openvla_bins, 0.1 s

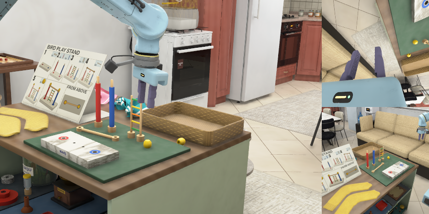R -48 -21 1148, -10 96 28, -55 -29 78, 36. Camera 1311, 3 -96 -27

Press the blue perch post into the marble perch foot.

123 125 146 127 141 136 127
